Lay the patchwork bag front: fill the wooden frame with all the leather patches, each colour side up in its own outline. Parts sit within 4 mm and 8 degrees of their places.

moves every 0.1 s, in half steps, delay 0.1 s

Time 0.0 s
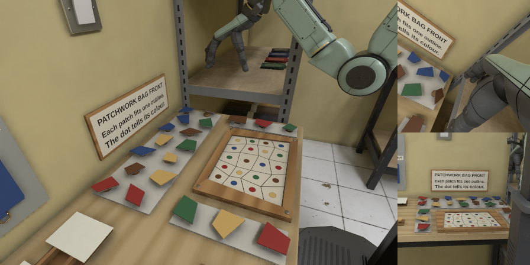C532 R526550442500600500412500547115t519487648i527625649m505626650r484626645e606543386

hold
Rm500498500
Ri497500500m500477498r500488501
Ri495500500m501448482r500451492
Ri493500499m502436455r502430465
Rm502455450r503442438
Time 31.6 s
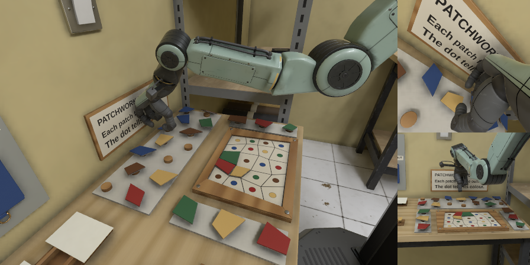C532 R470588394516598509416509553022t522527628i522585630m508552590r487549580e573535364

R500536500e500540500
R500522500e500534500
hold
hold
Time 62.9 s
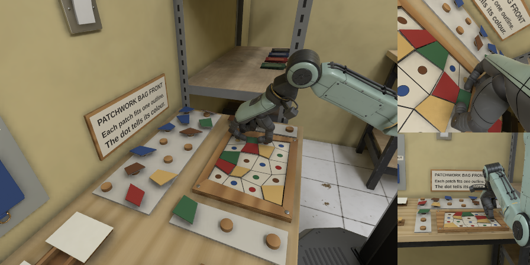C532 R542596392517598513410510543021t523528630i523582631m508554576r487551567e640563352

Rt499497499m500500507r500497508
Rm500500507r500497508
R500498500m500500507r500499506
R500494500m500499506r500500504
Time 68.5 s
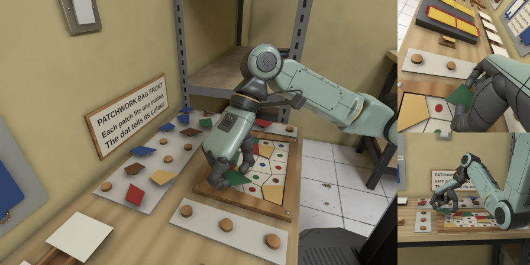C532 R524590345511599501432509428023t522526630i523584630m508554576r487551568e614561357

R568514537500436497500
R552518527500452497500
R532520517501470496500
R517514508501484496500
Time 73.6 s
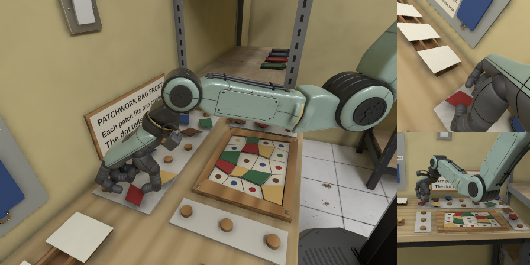C532 R462592338498600492400498499025t522526629i522587630m508553590r487548579e579547351

R501508498502500501500
R502514497
R503514500
R502512501
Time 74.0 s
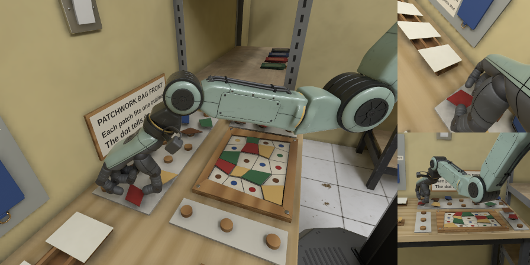C532 R463594337498600492400498499025t522526629i522587630m508553590r487548579e580547351

R500510500
R500506500t500501499i500498500
Rt501505499i501495500
hold
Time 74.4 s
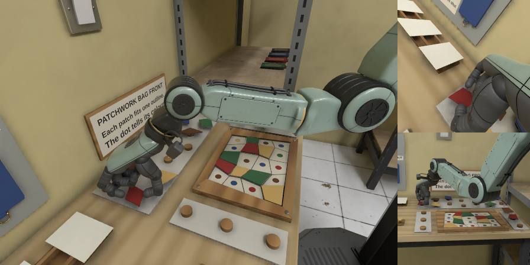C532 R463595337498600492400498499024t522527629i522586630m508553590r487548579e580547351

Ri500495500
Rt500498500i500499500
Rt500501499i501497498m500500498r500500499
Rt500504499i501495498m500499496r500500496
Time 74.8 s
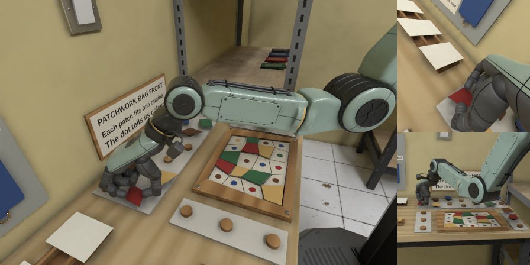C532 R463595337498600492400497499020t522528628i523582630m508553589r487548579e580547351

Rt500508498i501493497
Ri501492498m500500496r500500496
R500498500m500500496r500500497
R500492500m500500496r500500497
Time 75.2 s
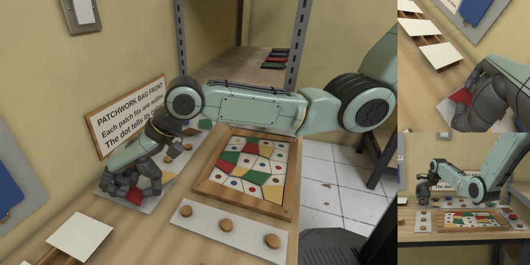C532 R463595337498600492400498499019t522529629i523582631m508552584r487548574e580547351

R500486500m500500496r500501497
R503482500
R513480500m500500496r500501497
R529484502
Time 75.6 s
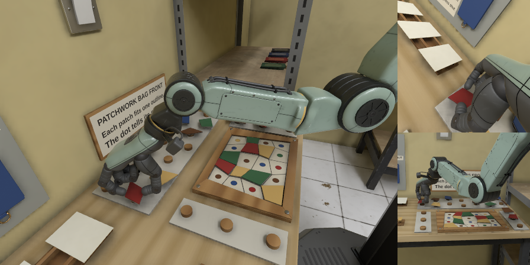C532 R463592337497600492400497499019t522529629i523582631m508552580r487549571e581548351

R559488505m500501497r500501497
R589492505
R609496506
R619498506498502499500m500501499r500501499
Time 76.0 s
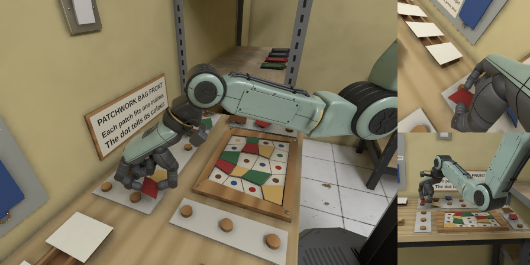C532 R478590338497600492400497499020t522529629i523582631m508553577r487550568e596556352

R621502507
R621506507500500497500
R621508507
R619510506
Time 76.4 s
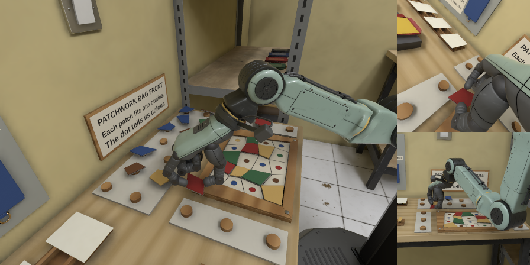C532 R504590340497600492400497500020t522529629i523582631m508554576r487551567e621562353

R612512505
R602514505
R573518503
R542518502
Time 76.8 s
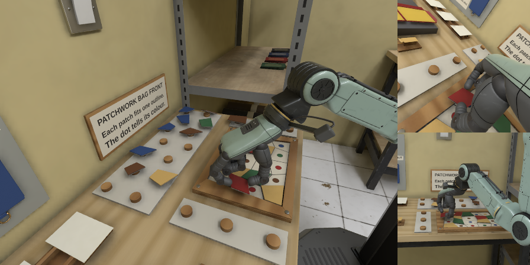C532 R528593341497600492400497500020t522529629i523582631m508554576r487551567e643563354

R517512501
hold
hold
R500500500
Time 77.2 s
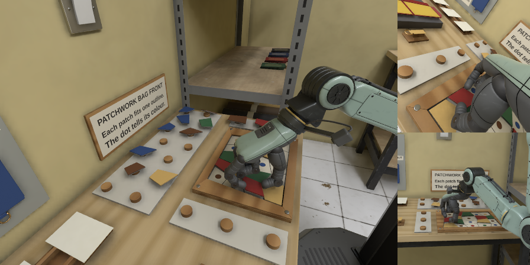C532 R531595341498600492400498500020t522529629i523582631m508554576r487551567e645562355

hold
R500502500500502500500
R500504500
R500506500
hold
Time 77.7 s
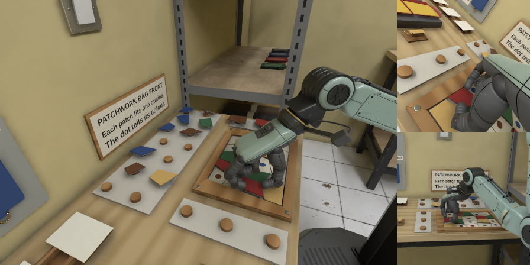C532 R531595341498600492400498501020t522529629i523582631m508554576r487551567e646562355

R500502500
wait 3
Rt500504499i500496499
Rt499500500i500499500
Rt500499500i500501500
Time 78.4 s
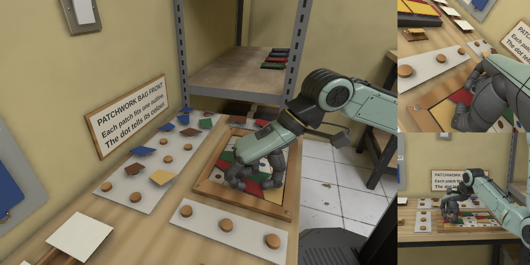C532 R531596341498600492400498501020t522529629i523582631m508554576r487551567e646562355

hold
Rt500498500i500502500
Rt500496500i499505500m500499506r500498505
Rm500500507r500497508
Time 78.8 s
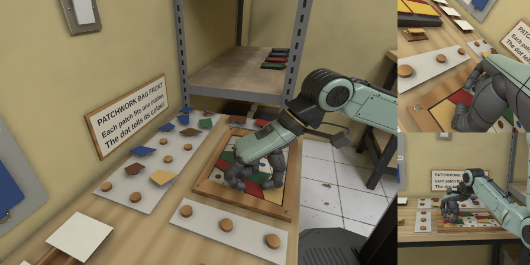C532 R531596341498600492400498501023t522527629i523584631m508554576r487551567e646562355

Rm500500507r500497508
Ri500501499m500500507r500499507
Rm500499506
R500498500
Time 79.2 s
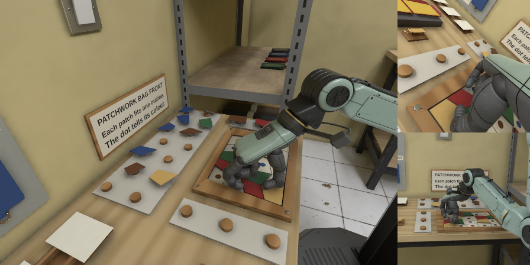C532 R531596341498600492400498501027t522524629i522588630m508553586r487548578e646562355

R500494500m500500502r500500501
R500488500m500500501
R500484500r500500501
R492480501500496500500i500501500
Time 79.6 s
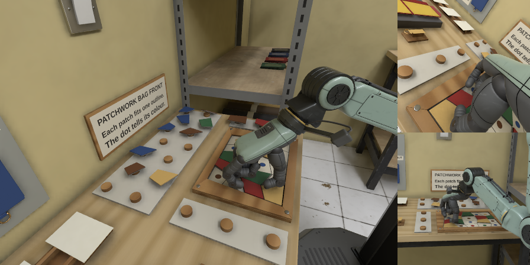C532 R531594341498600492400498501027t522524629i522588630m508553589r487548579e645562355

R479480504500490500500
R455482509499480502500
R423486514499464504500
R402490523501454506500
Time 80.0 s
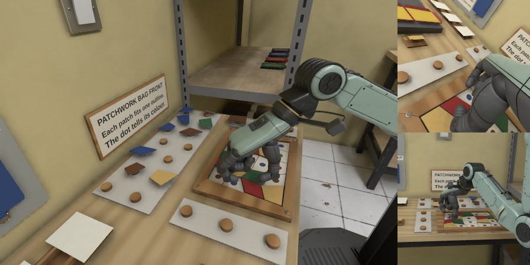C532 R524590342498600491401497489027t522524629i522589630m508553589r487548580e633563354

R395492525498452506500
R396494524497452508500
R403496521497456508500
R411500520498460506500
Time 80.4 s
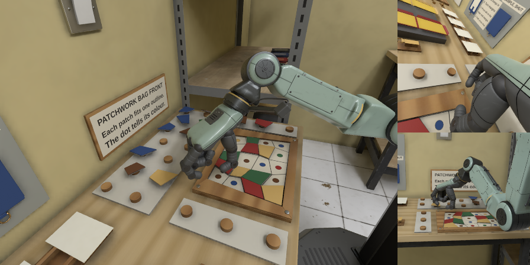C532 R501589347497599489412492454027t522524629i522589630m508553589r487548580e606559359

R418502518498462506500
R428506515496466505500
R433506514496470505500
R440508512498474503500
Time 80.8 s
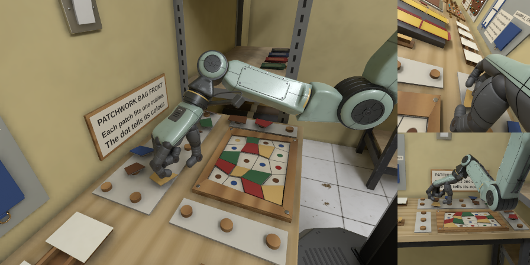C532 R484589351497599486428488432027t522524629i522589630m508553589r487548580e585549366

R454512510498480503500
R470514507499486502500
R488510503
R497502500
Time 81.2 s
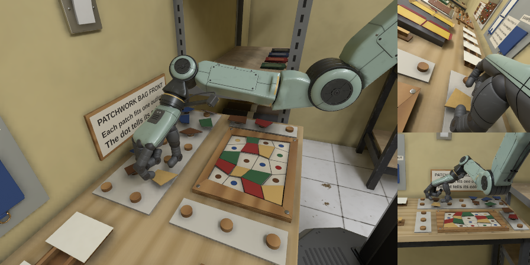C532 R475592353498599484439486422027t522524629i522589630m508553589r487548580e574542369

hold
hold
hold
hold
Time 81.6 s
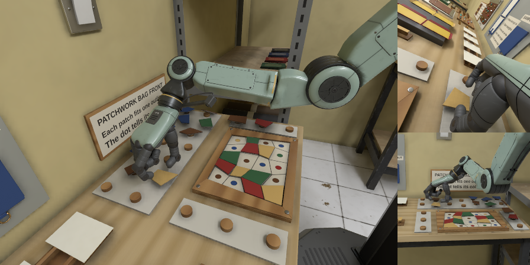C532 R475592353498599484439486422027t522524629i522589630m508553589r487548580e574542369

hold
R498502499
hold
hold
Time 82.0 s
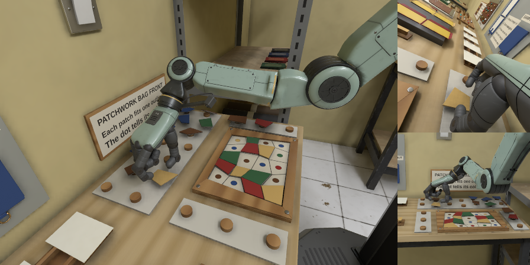C532 R475592353498599484438486422027t522524629i522589630m508553589r487548580e574542369

hold
R503508500
R504516501500500503500
R503518500
R500514500
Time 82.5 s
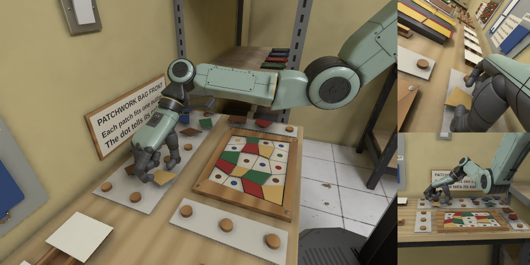C532 R475595353497599484439485422027t522524629i522589630m508553589r487548580e575543368

R500510500
R500506500t500502499i500498500
Rt500506499i500495500
Rt500505500
